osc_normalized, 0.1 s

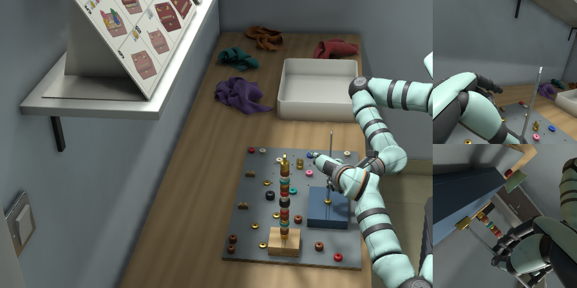R 496 2 114, 100 7 1, -7 100 -1, 1, tips 13 33 104, 21 46 105, 6 46 105. L 505 45 217, -8 -88 -48, -96 20 -21, 61, tips 12 11 103, 13 -89 104, 5 -36 62. Base. Camera 516 1463 1176, 17 -83 -54, -98 -17 -5

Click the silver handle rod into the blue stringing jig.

[0.000, 0.000, 0.000, 0.000, 0.000, 0.000, 1.00, -0.002, -0.022, 0.009, 0.007, 0.009, 0.005, 0.003, 0.013, 0.005, 0.000, 0.000, 0.000, 0.000, 0.000, 0.000, -0.18, 0.000, -0.044, 0.006, -0.003, 0.045, 0.005, 0.000, 0.000, 0.000, 0.000, 0.000, 0.000]
